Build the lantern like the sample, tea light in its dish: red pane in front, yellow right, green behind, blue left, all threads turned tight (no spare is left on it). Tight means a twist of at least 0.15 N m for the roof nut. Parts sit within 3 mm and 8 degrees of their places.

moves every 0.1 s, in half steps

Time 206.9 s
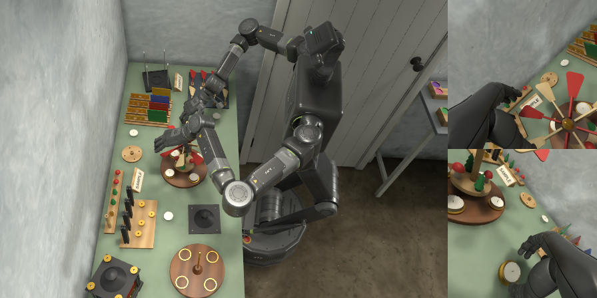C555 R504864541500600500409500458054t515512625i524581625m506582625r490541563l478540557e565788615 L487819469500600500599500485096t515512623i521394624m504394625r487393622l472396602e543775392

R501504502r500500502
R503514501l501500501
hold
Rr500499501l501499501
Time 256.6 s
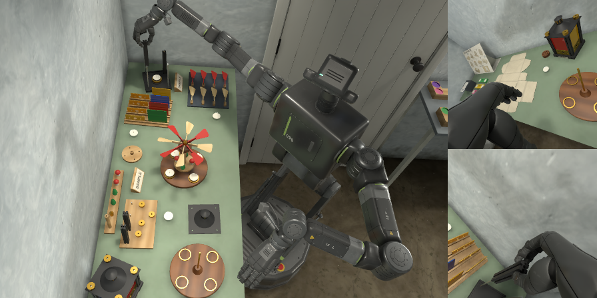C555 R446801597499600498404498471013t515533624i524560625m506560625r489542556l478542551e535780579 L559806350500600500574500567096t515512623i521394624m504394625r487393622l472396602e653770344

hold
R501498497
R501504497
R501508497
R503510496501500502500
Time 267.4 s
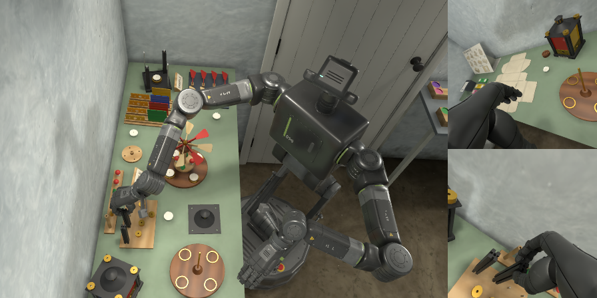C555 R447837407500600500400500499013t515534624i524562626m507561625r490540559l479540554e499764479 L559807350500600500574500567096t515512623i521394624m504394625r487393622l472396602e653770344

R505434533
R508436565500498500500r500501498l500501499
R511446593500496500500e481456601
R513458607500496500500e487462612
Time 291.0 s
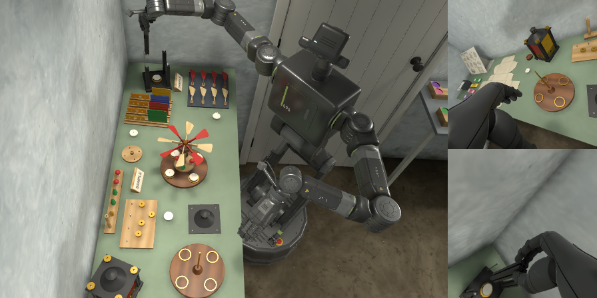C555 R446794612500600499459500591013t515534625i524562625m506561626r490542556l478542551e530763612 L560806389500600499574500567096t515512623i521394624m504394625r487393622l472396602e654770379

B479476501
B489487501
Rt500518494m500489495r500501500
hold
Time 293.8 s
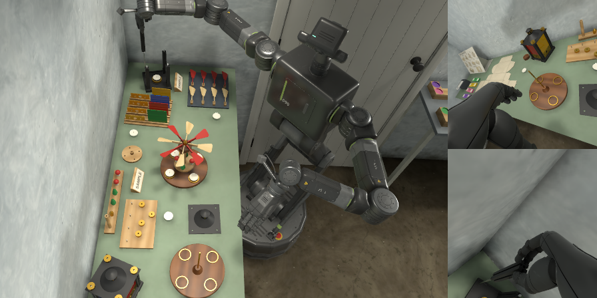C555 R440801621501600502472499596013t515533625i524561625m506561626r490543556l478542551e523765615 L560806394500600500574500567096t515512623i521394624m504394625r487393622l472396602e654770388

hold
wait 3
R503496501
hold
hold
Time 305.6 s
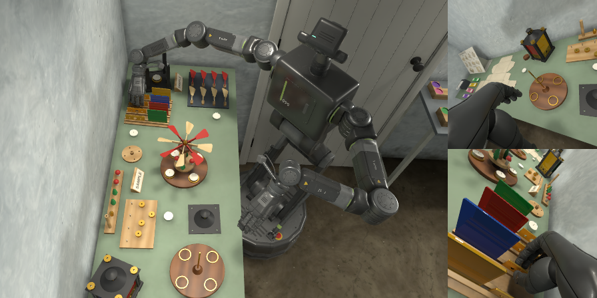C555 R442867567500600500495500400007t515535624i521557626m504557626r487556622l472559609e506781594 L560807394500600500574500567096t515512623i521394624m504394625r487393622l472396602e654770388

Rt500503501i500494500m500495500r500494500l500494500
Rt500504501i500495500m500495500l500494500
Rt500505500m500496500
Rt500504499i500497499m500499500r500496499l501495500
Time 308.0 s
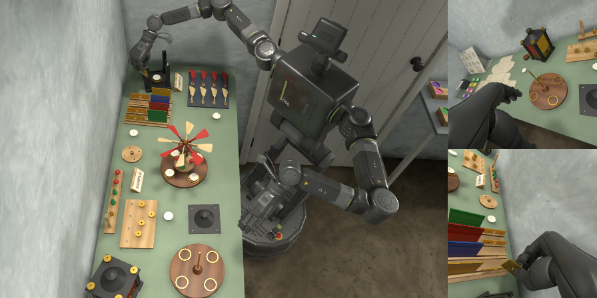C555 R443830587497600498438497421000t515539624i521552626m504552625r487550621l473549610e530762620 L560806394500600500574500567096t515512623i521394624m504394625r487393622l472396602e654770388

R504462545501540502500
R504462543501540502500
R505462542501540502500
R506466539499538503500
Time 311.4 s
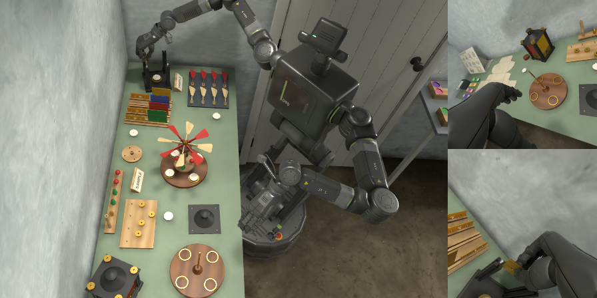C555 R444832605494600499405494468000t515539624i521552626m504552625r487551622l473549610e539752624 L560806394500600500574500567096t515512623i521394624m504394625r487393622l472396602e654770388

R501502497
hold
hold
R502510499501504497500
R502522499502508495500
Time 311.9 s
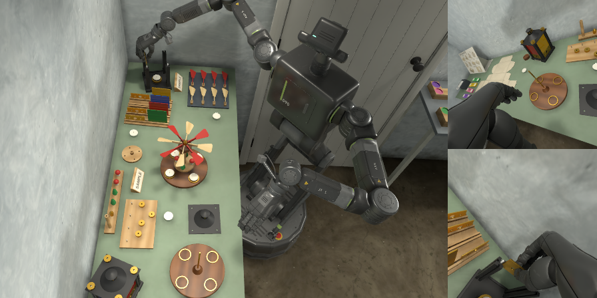C555 R444833605495600499405495469000t515539624i521552626m504552625r487551622l473549610e538752624 L560806394500600500574500567096t515512623i521394624m504394625r487393622l472396602e654770388

R499530498503510492500t499513495r501498499
R499530498502510490500
R501540497
R502550499
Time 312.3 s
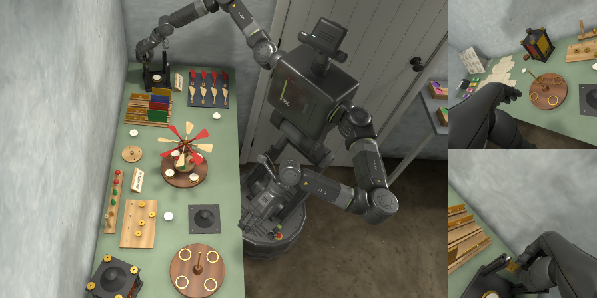C555 R444840605500600500403500475000t514538624i520551626m504552625r487552622l473549610e534753622 L560806394500600500574500567096t515512623i521394624m504394625r487393622l472396602e654770388

R502560499
R502564499
R502566499
R502564499
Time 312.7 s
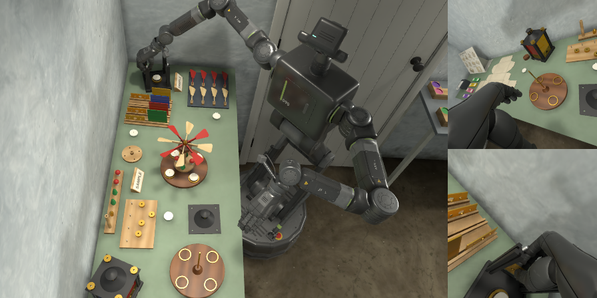C555 R444852605500600500403500475000t514538624i520551626m504552625r487552622l473549610e529759620 L560806394500600500574500567096t515512623i521394624m504394625r487393622l472396602e654770388

R502556499
R502546499
R502530499
R502516499t501510497i500493497m500498499r500498499
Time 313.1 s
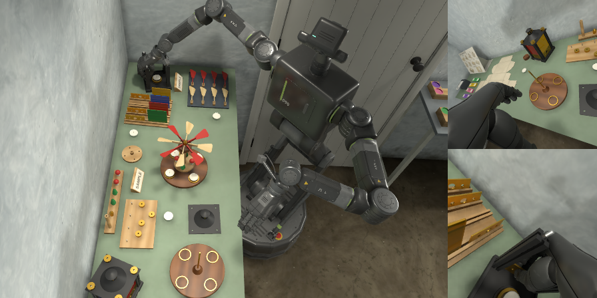C555 R444864605500600500403500475000t514538624i520551626m504552625r487552622l473549610e526765618 L560806394500600500574500567096t515512623i521394624m504394625r487393622l472396602e654770388

R502510499500502500500t500504499i500498499m500499500r500499500
R502508499t500499500i500501500m500501500r500501500
Rt500499500i499502500r500502500l500502500
Rt500498500i500502500m500502500r500502500l500503500
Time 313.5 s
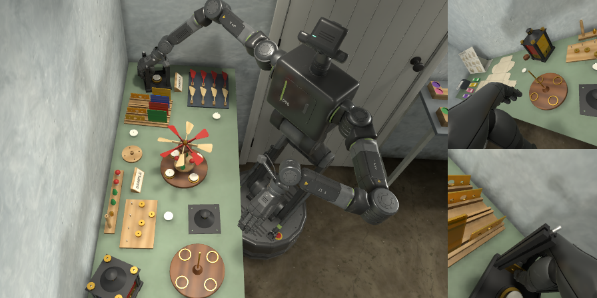C555 R444866605500600500403500476002t514536625i521553626m504553625r487553622l473550610e525766617 L560806394500600500574500568096t515512623i521394624m504394625r487393622l472396602e654770388

Rt500498500i500502500m500503500r500503500l500504500
Rt500495500i500507500m500507500r500507500l500506500
Ri500508500m500507500r500508499l499509500
Rt501498500l500506500
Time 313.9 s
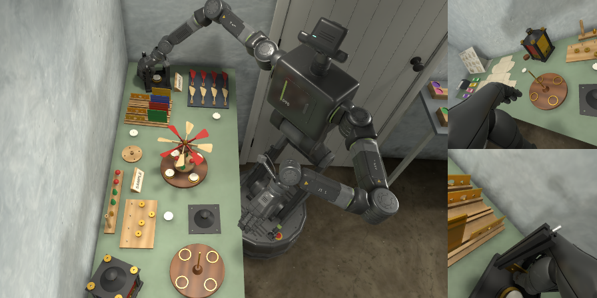C555 R444866605500600500403500476012t514532625i520558625m504559625r487559622l473556609e525766617 L560806394500600500574500567096t515512623i521394624m504394625r487393622l472396602e654770388

R501492497l500506500
R501474497l500505500
R502452499
R502428499
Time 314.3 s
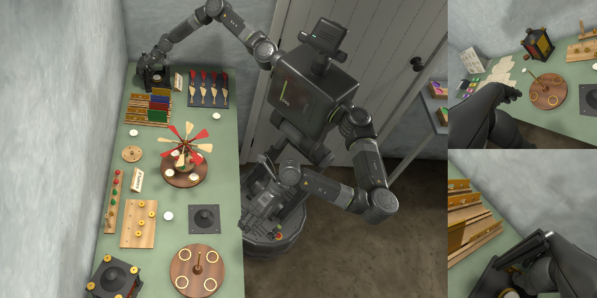C555 R444861605500600500403500476015t515532625i521562626m504561626r487562621l472563609e527763618 L560806394500600500574500567096t515512623i521394624m504394625r487393622l472396602e654770388

R503416496
R501410497
R501412497t500498500i500502500m500502500r500502500l500502500
R501412497
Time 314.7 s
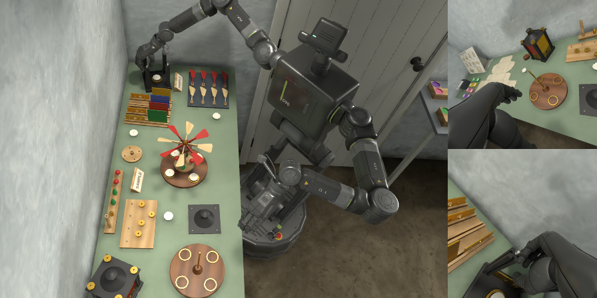C555 R444844605500600500403500476015t515532625i521562626m504562625r487563621l472564609e532755621 L560806394500600500574500567096t515512623i521394624m504394625r487393622l472396602e654770388

R502412495
R500408491500496500500
R499416485500490500500
R499442480499478498500
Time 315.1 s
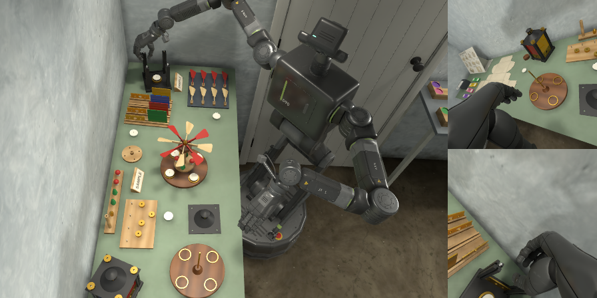C555 R444827604500600501404500473018t515530625i521564626m504563626r487564621l472566609e538749623 L560806394500600500574500567096t515512623i521394624m504394625r487393622l472396602e654770388

R500470478501466497500
R500492478501460497500
R499500476501460497500
R497506472501460497500
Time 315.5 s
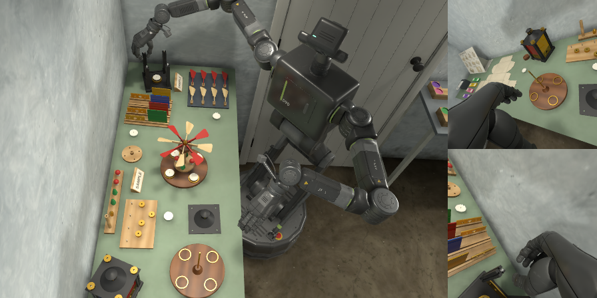C555 R444824600502600501414502450019t515530625i521564626m504563626r487564621l472566609e537754623 L560806394500600500574500567096t515512623i521394624m504394625r487393622l472396602e654770388

R499508471502460499500
R501512470504460498500
R499512471503460496500
R499512471501460497500
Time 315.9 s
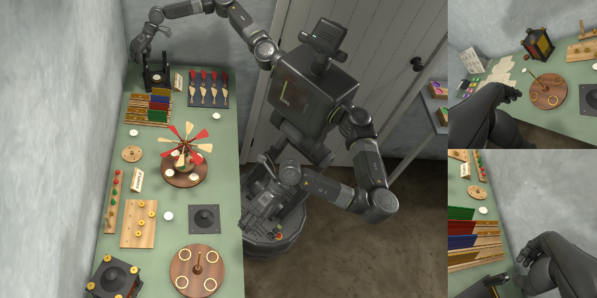C555 R444826594503600503431504428019t515530625i521564626m504563626r487564621l472566609e531759621 L560806394500600500574500567096t515512623i521394624m504394625r487393622l472396602e654770388

R499512471502460499500
R499512471502460499500
R499512471504460498500
R499512471504460498500
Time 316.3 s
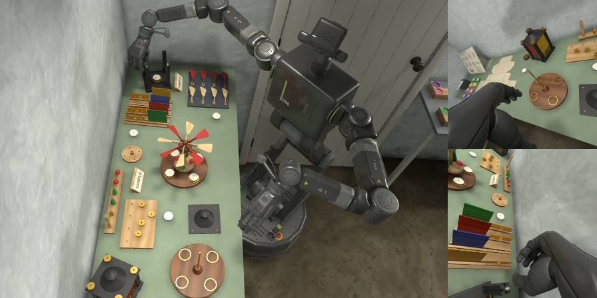C555 R443829589503600505451506413019t515530625i521564626m504563626r487564621l472566609e525763617 L560806394500600500574500567096t515512623i521394624m504394625r487393622l472396602e654770388

R499512471502460499500
R501514470502460499500
R500520473503460501500
R502528477504460500500
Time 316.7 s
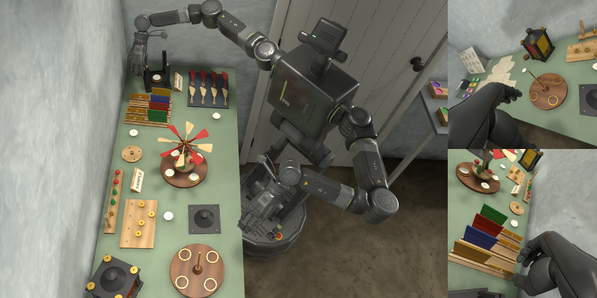C555 R443833583501600507481508402019t515530625i521564626m504563626r487564621l472566609e518767611 L560806394500600500574500567096t515512623i521394624m504394625r487393622l472396602e654770388

R501540479504462498500
R502558481504470498500
R501576484502480499500
R501586488
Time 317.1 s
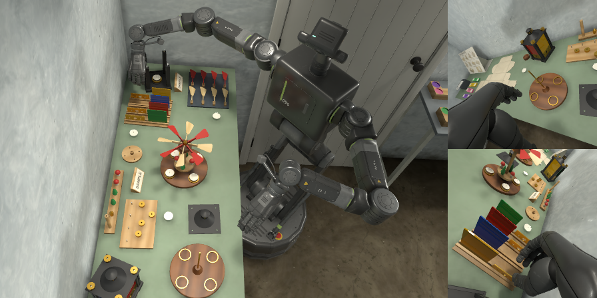C555 R443844580500600510503510400019t515530625i521564626m504563626r487564621l472566609e512773603 L560807394500600500574500567096t515512623i521394624m504394625r487393622l472396602e654770388

R503584492
R503566496
R502542499
R502518499
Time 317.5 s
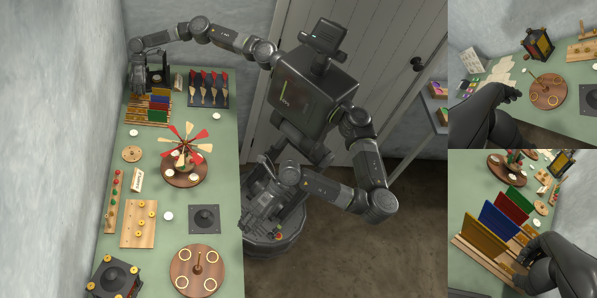C555 R443859579500600510504510401019t515530625i521564626m504563626r487564621l472566609e509779598 L560807394500600500574500567096t515512623i521394624m504394625r487393622l472396602e654770388

hold
hold
hold
R502508499
R504520498
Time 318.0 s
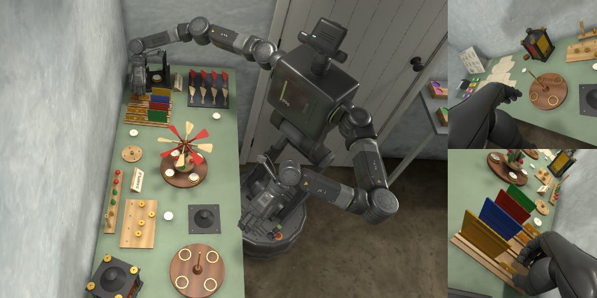C555 R443860579500600510503510401019t515530625i521564626m504563626r487564621l472566609e509780598 L560806394500600500574500568096t515512623i521394624m504394625r487393622l472396602e654770388

R504526498
R502522499t500504500i500497500m500497500r500498500l500496500
R502520499t500506500i500494500m500494500r500495500l500494500
R504518498t500506500l500494500
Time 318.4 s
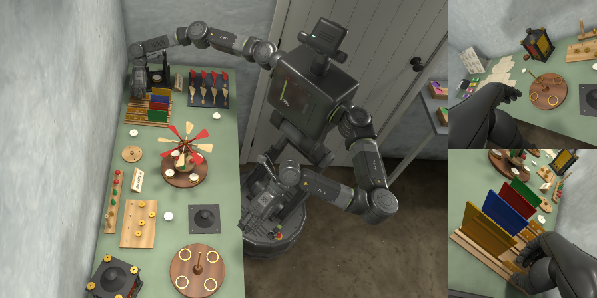C555 R443865579500600510503509401013t515533625i521561626m504561626r487562621l472563610e508783595 L560807394500600500574500567096t515512623i521394624m504394625r487393622l472396602e654770388

R502510499t500505500i500494500m500494500r500495500l501494500
Rt500505500i500494500m500494500r500495500l501494500
R502498499t500505500i500494500m500494500r500495500l500494500
Rt500505500i500494500m500495500r500495500
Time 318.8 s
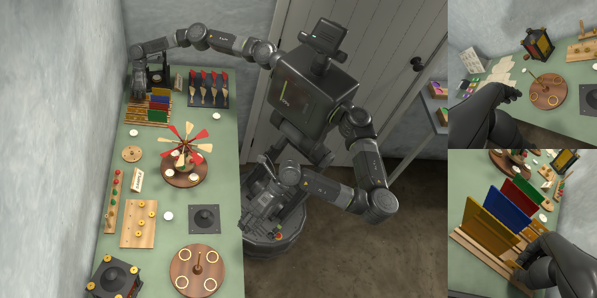C555 R443867578500600510503510401001t515538625i521555626m504553626r487556621l472555610e507785594 L560807394500600500574500567096t515512623i521394624m504394625r487393622l472396602e654770388

Rt500504498i500497499m500499499r500492500l500495500
Rt501510496i500495498m501499498
Rt502515493i500493496m501497497
Rt502516494
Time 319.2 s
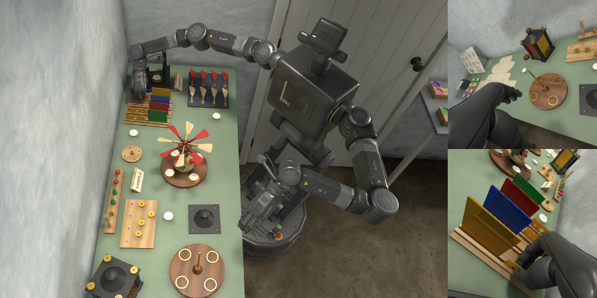C555 R443867579500600510503510401000t515539624i521553626m504553625r487550622l472550610e507785594 L560807394500600500574500567096t515512623i521394624m504394625r487393622l472396602e654770388

Ri499492497r501497499l500499500
R503490501r501496498
R503480501
R502466499
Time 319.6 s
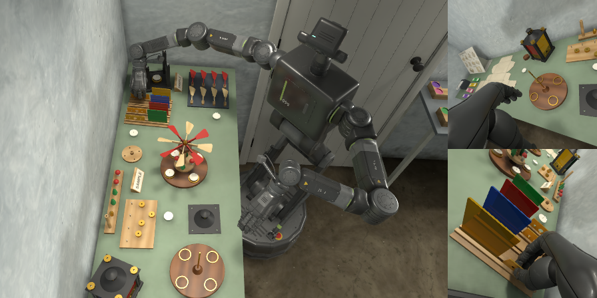C555 R443866579500600510504510401000t515539624i521553626m504553625r487550622l472550610e508784595 L560807394500600500574500567096t515512623i521394624m504394625r487393622l472396602e654770388

R504458498
R502440499
R502420499
R503402501
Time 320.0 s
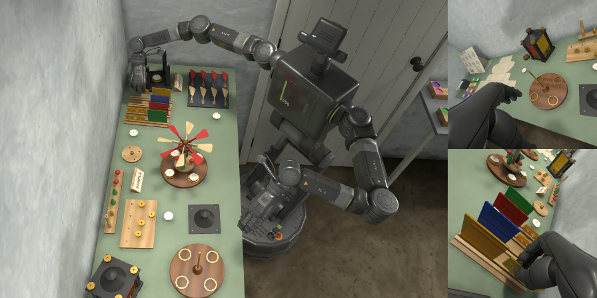C555 R443855579500600510503510401000t516540624i521554626m504552625r487549622l472550610e510778600 L560807394500600500574500567096t515512623i521394624m504394625r487393622l472396602e654770388

R504388504
R504388509500502500500
R504400516500508500500
R504422518498518501500t500514495i500490496m500498499
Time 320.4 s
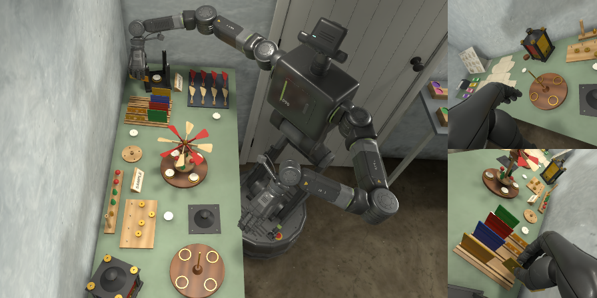C555 R443834580500600510501510400000t516540624i521554626m504552625r487549622l472550610e514770606 L560807394500600500574500568096t515512623i521394624m504394625r487393622l472396602e654770388

R504448516498528501500
R503466514498536501500
R503476514499540503500
R504478516499542503500
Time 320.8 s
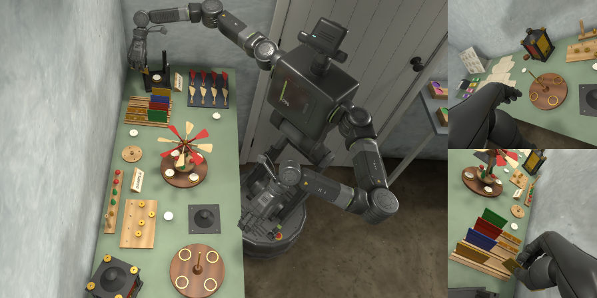C555 R443826584501600509478509403000t516540624i522554626m504552625r487549622l472550610e520766613 L560806394500600500574500567096t515512623i521394624m504394625r487393622l472396602e654770388

R505480515498540501500e536488531
R504482516496540502500
R504484516497540504500
R504488521499540503500
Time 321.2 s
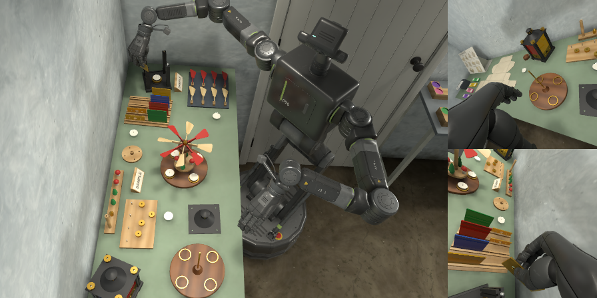C555 R444823587502600507452507413000t516540624i522554626m504552625r487549622l472550610e527763618 L560806394500600500574500567096t515512623i521394624m504394625r487393622l472396602e654770388

R505490520499540503500
R504492521499540503500
R504492521498540501500
R504492521498540501500
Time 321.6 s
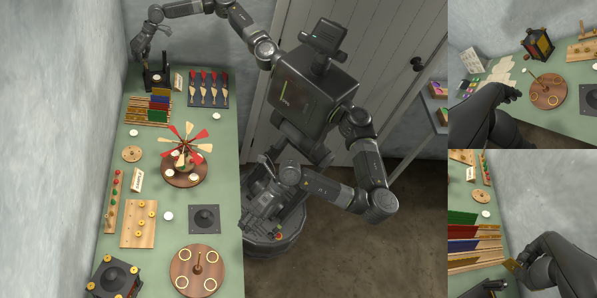C555 R444822592503600505429505429000t516540624i522554626m504552625r487549622l472550610e533759622 L560806394500600500574500567096t515512623i521394624m504394625r487393622l472396602e654770388

R504492521499540503500
R504492521499540503500
R505494520499540503500t500514495m500499500
R505494520498540501500
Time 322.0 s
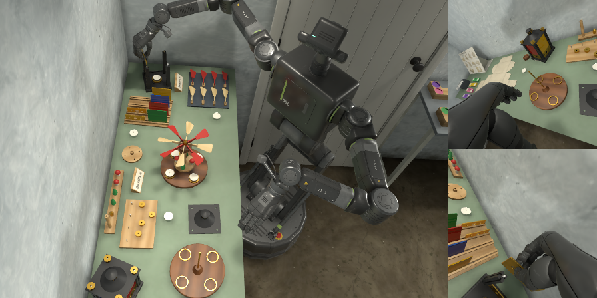C555 R445821596502600503412504452000t516540624i522554626m504552625r487549622l472550610e538754624 L560806394500600500574500567096t515512623i521394624m504394625r487393622l472396602e654770388

R504492521498540501500
R504492521499540503500
R504494521499540503500
R504492521501542502500
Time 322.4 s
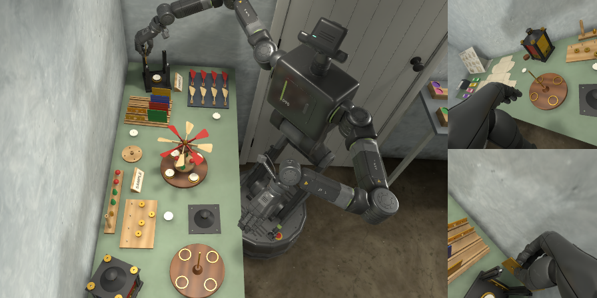C555 R445820601502600502402502478000t516540624i522554626m504552625r487549622l472550610e540749624 L560806394500600500574500567096t515512623i521394624m504394625r487393622l472396602e654770388

R504492521501540502500
R505494520501540502500
R505494520501540502500r501496498
R504494521503542501500
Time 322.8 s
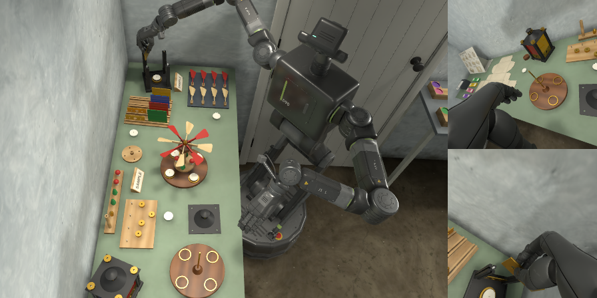C555 R446819605501600502400501506000t516540624i522554626m504552625r487549622l472550610e541743623 L560806394500600500574500567096t515512623i521394624m504394625r487393622l472396602e654770388

R503492519501542502500
R503494519501542502500
R504492521501540502500e495502498
R505494520503540501500e493506499
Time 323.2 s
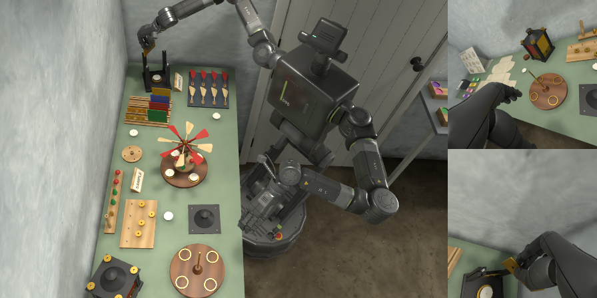C555 R447818610501600503406500534000t516540624i522554626m504552625r487549622l472550610e540742622 L560806394500600500574500567096t515512623i521394624m504394625r487393622l472396602e654770388

R504492518503540501500
R504494518503540501500
R503494519501540502500
R503496519502540504500
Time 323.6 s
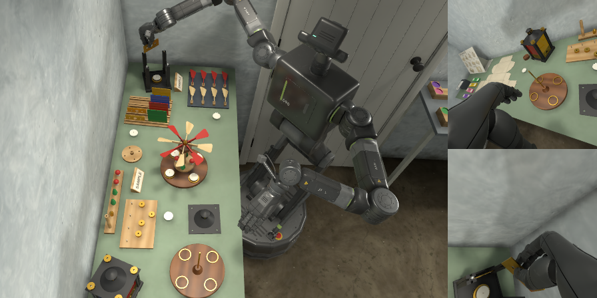C555 R447818614501600503419499559000t516540624i522554626m504552625r487549622l472550610e538743621 L560806394500600500574500567096t515512623i521394624m504394625r487393622l472396602e654770388

R504496516502540504500
R504498516503540501500
R503498514503540501500
R504500512503540501500
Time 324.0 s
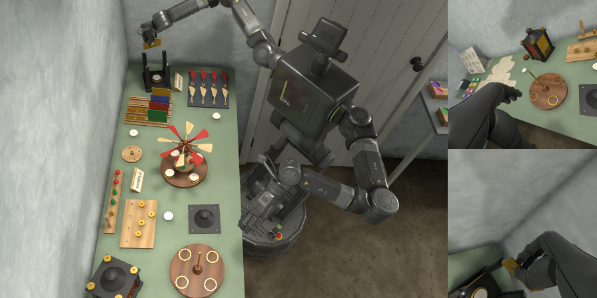C555 R447818618500600505439497579000t516540624i522554626m504552625r487549622l472550610e534745620 L560806394500600500574500567096t515512623i521394624m504394625r487393622l472396602e654770388

R504500512501540502500
R504506513501536502500
R503512519501530502500i498489496
R503522519502520499500
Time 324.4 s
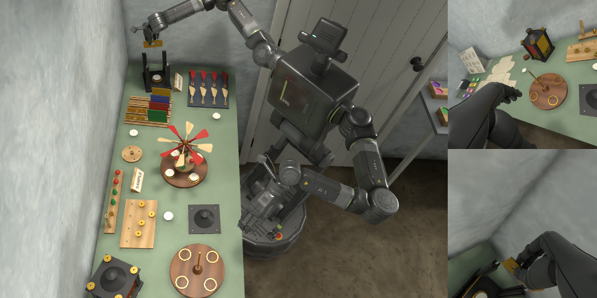C555 R448819620500600505459495591000t516540624i522554626m504552625r487549622l472550610e530749618 L560806394500600500574500567096t515512623i521394624m504394625r487393622l472396602e654770388

R503530514502510499500
R504528507
R504514503
hold
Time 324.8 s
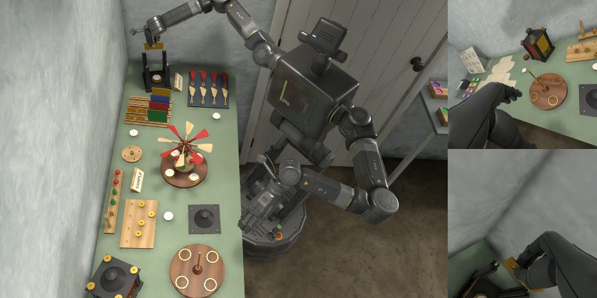C555 R448825623501600506466495594000t515540624i520554626m504552625r487548621l472550610e529751618 L560806394500600500574500567096t515512623i521394624m504394625r487393622l472396602e654770388

hold
hold
R502498499499492503500
R500500500497486504500
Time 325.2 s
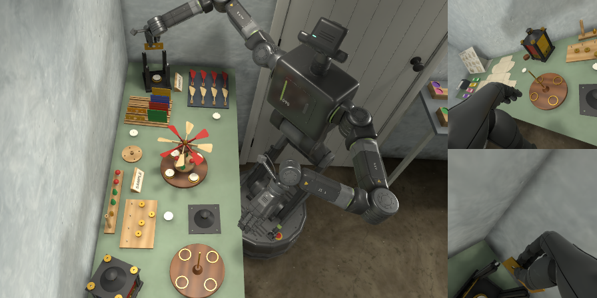C555 R448825624500600506463495593000t515540624i520554626m504552625r487548621l472550610e529750618 L560806394500600500574500568096t515512623i521394624m504394625r487393622l472396602e654770388

R502502499497486504500
R504502498499488503500
R501506497
R501510497
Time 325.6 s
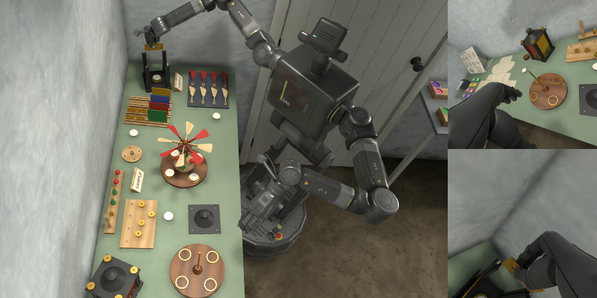C555 R448826623498600505456495590000t515540624i520554626m504552625r487548621l472550610e531748619 L560806394500600500574500567096t515512623i521394624m504394625r487393622l472396602e654770388

R501514497t499513495i500489495m500499500
R502514499
hold
hold
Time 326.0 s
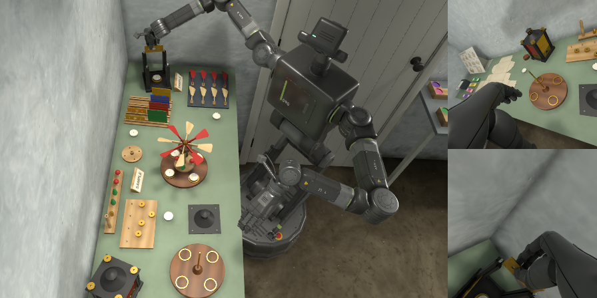C555 R448829624498600505456495590000t515540624i521554626m504552625r487548621l472550610e530749618 L560806394500600500574500567096t515512623i521394624m504394625r487393622l472396602e654770388

R501496497
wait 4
R502500499499500498500
R502502499500502496500
R499504498
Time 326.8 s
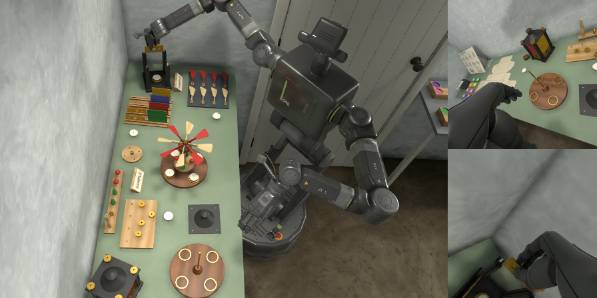C555 R448830624499600504457496590000t515540624i521554626m504552625r487548621l472550610e530750618 L560806394500600500574500567096t515512623i521394624m504394625r487393622l472396602e654770388

R499504498
R502504499
R502504499
R502504499
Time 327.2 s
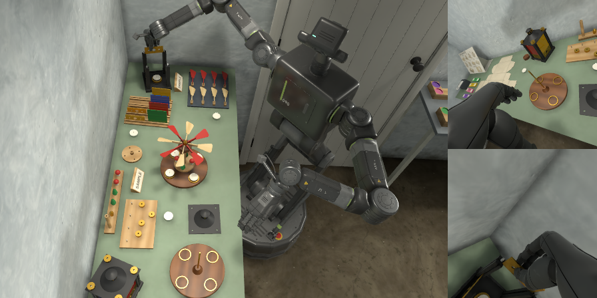C555 R448831624500600505457496590000t515540624i521554626m504552625r487548621l472550610e529751618 L560806394500600500574500567096t515512623i521394624m504394625r487393622l472396602e654770388

R502504499
R501502497
R501500497
hold
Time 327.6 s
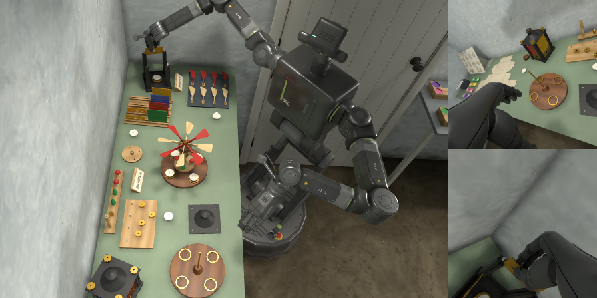C555 R448832624500600505457496590000t515540624i521554626m504552625r487548621l472550610e528751618 L560806394500600500574500567096t515512623i521394624m504394625r487393622l472396602e654770388

hold
R502504499498506501500
R502512499496514500500
R502522499496522500500
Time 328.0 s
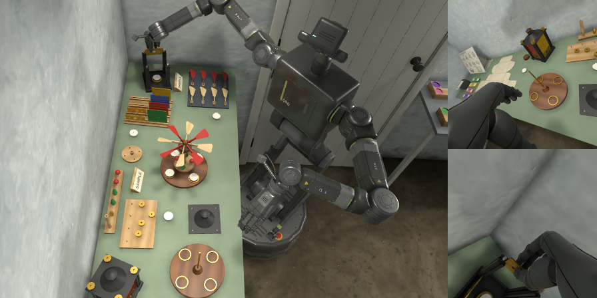C555 R448834624500600503463498593000t515539624i521553625m504552625r487549621l472550610e528752617 L560806394500600500574500567096t515512623i521394624m504394625r487393622l472396602e654770388

R502528499496524500500
R502540499496520500500
R502548499496514500500
R501558497498508501500i500491497r502493497
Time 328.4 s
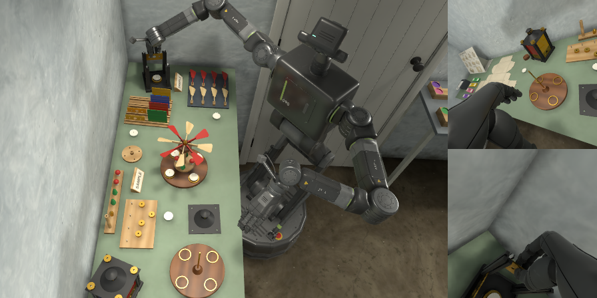C555 R448843624500600500475500597000t514539624i521552625m504553626r487551622l472550610e524758616 L560806394500600500574500567096t515512623i521394624m504394625r487393622l472396602e654770388

R501564497
R503570496
R501568497
R501562497
